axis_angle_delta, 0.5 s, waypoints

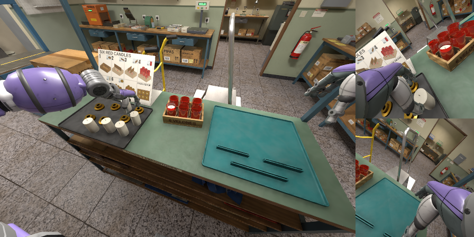R 497 -253 307, 0 0 -100, 100 0 0, 96, tips 15 -12 123, 21 106 124, 4 106 125, -13 107 122. L 495 389 110, 0 0 -100, -100 0 0, 58, tips 15 -10 124, 24 -83 125, 6 -83 125, -10 -40 66. Base. Camera 138 26 510, 66 23 -72, 32 -95 0

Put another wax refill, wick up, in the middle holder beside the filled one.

right position: 0.0 0.0 0.0; thumb: 0.0 0.0 0.0
left position: -0.1 0.3 -0.4; rotation: 0.69 0.55 0.47 0.1; gripper: 5.9; thumb: 0.0 0.0 0.0; index: 0.0 0.0 0.0; middle: 0.0 0.0 0.0; ring: 0.0 0.0 0.0
base: 0.0 0.0 0.0
